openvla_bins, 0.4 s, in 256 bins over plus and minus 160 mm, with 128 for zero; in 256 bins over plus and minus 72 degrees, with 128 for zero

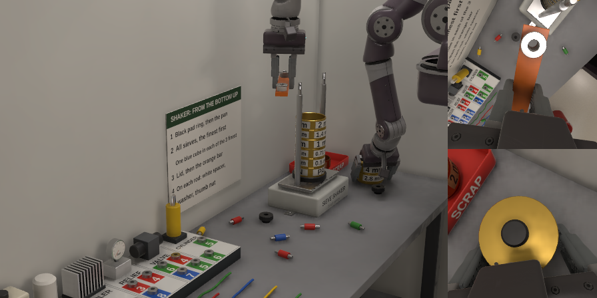R 427 75 2158, -7 60 80, 99 -4 12, 94. L 139 -155 1750, 0 95 32, 99 4 -12, 27. Base. Camera 776, -1 -95 -32

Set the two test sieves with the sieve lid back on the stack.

128 129 128 128 128 128 190 128 128 128 128 128 128 52 128 128 128
